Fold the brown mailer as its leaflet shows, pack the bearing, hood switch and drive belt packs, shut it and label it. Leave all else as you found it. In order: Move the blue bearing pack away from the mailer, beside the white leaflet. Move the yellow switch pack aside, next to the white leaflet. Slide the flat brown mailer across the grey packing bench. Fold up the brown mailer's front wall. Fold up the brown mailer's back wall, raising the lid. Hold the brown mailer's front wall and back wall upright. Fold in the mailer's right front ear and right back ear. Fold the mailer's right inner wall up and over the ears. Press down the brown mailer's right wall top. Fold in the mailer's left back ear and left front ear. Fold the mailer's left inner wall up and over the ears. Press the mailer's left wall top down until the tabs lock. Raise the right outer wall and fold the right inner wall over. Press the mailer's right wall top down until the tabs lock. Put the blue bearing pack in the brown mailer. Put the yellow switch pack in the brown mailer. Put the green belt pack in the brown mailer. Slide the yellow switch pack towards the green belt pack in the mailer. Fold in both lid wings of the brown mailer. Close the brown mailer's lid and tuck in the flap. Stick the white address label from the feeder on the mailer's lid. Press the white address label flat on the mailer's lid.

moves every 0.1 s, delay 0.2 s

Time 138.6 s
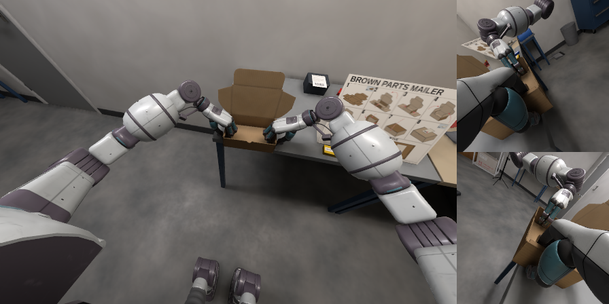C557 R551643356485599503403485517007t523546650i530571652m506574652e628609253 L496643366516599496404516524003t523453652i529428654m507429652e383607302

Rt501512497i499492498
Rt501514496i500491497m500496499
Rt501516495i500490497m500495499
Rt502517494i500489496m500494498
R500503501t502518493i500488496 L500505501
R500504501t502519493m500494498 L500504501
R500505501
L500503501
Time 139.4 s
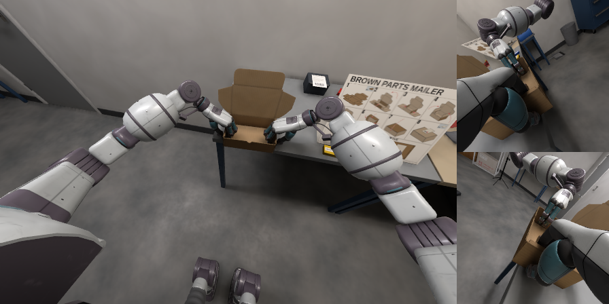C557 R552643356485599503403485517004t522547651i530571653m506571653e628609253 L496643366516599496404516524003t523453652i529428654m507429652e383608303

hold
hold
L500501501
hold
hold
hold
L500501501
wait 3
Lt499488496i500510496m500505498
Rm501493497 Lt500497499i500503499m500501499
Lt500501500i500499500m500499500
hold
Lt500501500m500499500
Lt500501500i500499500
Lt500503500i500497500m500497500
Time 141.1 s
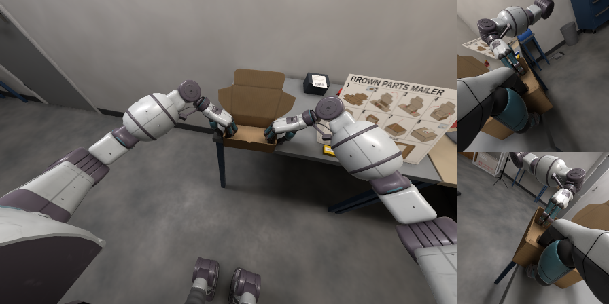C557 R552643356485599503403485517004t523547651i530570654m506571653e628609253 L496643366515599496404516524007t523454652i529426654m507427653e383607302

Lt499509501i500492500m500492501
Lt499513501i500488500m500489501
Lt499514501i501488500m499487501
Lt500511500i501492500
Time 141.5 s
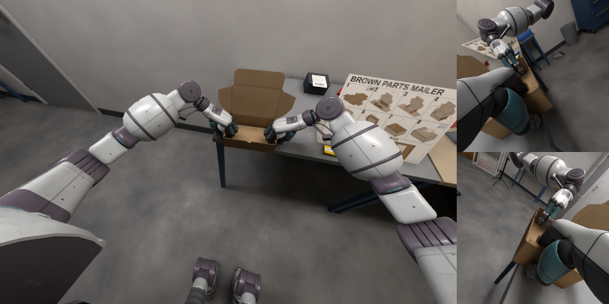C557 R552643356485599503403485517004t523547651i530570654m506571653e628609253 L496643366516599496404516524019t522460653i529421654m507421653e383607302

hold
Lt500503500
hold
hold
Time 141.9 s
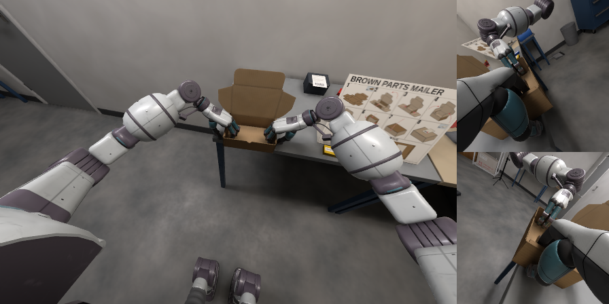C557 R552643356485599503403485517004t523547651i530570654m506571653e628609253 L496643366516599496404516524042t521473653i530411654m506411654e383607302

Lt500501500
L500502501
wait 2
L501481501t500504501i500497500m500497500
L501460501500499500500t500509501i500494500m500494500
L505451503500496499500t500510500i500491500m500491500
L512457505499493496500t500510500i500490500m500490500
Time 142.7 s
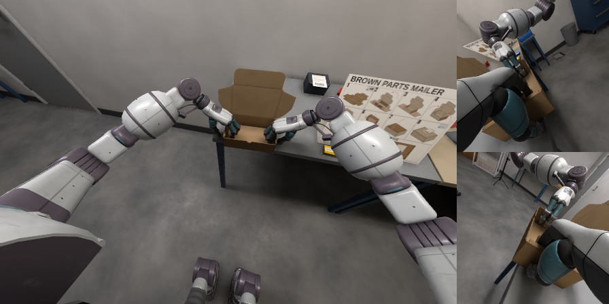C557 R552643356485599503403485517004t523547651i530570654m506571653e628609253 L496637366516599496404516524046t521475653i530409655m506409654e383607303

L528467510498487493500t500510499i500489500m500489500
L544480511496483491500t500510500i500489500m500489500
L555492510495485492500t500511500i500489500m500489500
L560501508495489493500
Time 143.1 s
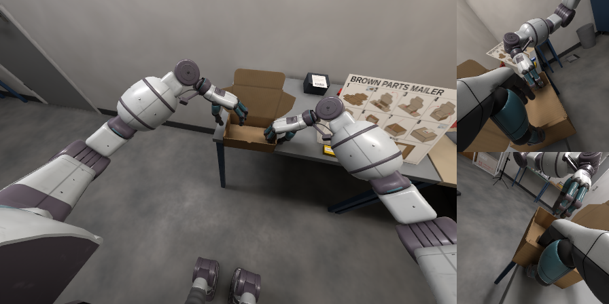C557 R552643356485599503403485517004t523547651i530570654m506571653e628609253 L505620369522597497403523509072t521488653i530396655m506396654e384604307

L556509505496492494500
L547515502497494496500
L535521501499496497500
L526524499
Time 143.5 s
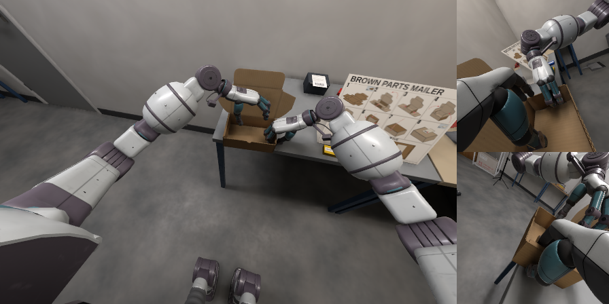C557 R551643356485599503403485517004t523547651i530570654m506571653e628609253 L529621371532595494405531492090t521497653i530387655m506387654e400611311

Rm500492496 L514518499
hold
hold
hold
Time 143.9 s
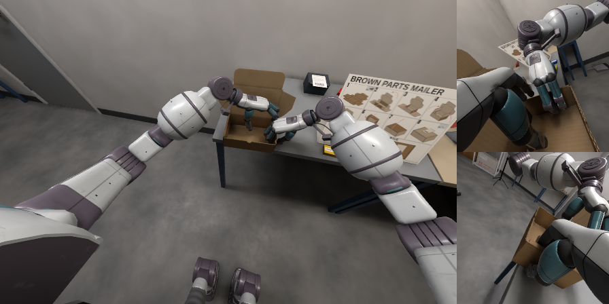C557 R551643356485599503403485517004t523547651i530570654m506571653e628609253 L538628371533594494406533490090t521498653i530387655m506387654e408616310

hold
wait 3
L500504500
L501507500
L501507501
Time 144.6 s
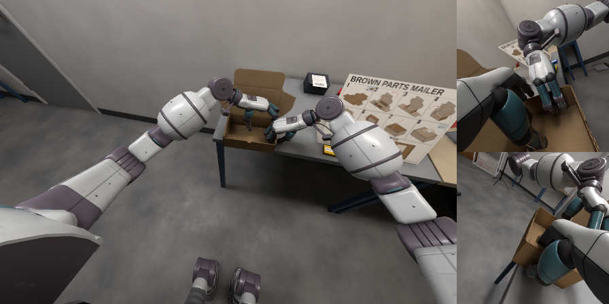C557 R552643356485599503403485517004t523547651i530570654m506571653e628609253 L538628371534594495406533490090t521498653i530387655m506387654e408616310

L500505501
L499505501
L499507501
L498508502
